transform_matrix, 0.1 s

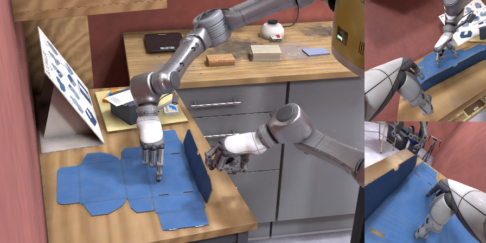R 687 -29 16, 1 0 -100, 13 99 1, 66, tips 9 -5 134, 16 106 136, 7 47 80, -11 44 71. L 541 126 75, 25 -23 -94, -96 10 -28, 30, tips 14 -19 123, 16 -83 124, 7 -47 80, -11 -43 72. Base. Camera 985 1333 911, -23 -85 -47, -96 27 -1
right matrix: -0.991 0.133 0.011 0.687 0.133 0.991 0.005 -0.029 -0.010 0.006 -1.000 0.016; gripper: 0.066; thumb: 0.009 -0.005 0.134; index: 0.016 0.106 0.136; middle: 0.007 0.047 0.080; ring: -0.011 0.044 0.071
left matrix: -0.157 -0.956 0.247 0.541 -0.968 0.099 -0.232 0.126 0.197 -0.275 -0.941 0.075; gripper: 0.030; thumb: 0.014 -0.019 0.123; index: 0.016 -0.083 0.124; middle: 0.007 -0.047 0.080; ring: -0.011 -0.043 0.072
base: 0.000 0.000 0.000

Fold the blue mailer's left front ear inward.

right matrix: -0.991 0.131 -0.004 0.684 0.132 0.991 -0.025 -0.031 0.001 -0.025 -1.000 -0.006; gripper: 0.051; thumb: 0.012 0.005 0.135; index: 0.018 0.101 0.137; middle: 0.007 0.047 0.081; ring: -0.011 0.043 0.072
left matrix: -0.175 -0.952 0.250 0.530 -0.947 0.093 -0.309 0.138 0.271 -0.290 -0.918 0.072; gripper: 0.036; thumb: 0.013 -0.014 0.127; index: 0.016 -0.088 0.129; middle: 0.007 -0.047 0.081; ring: -0.010 -0.043 0.072
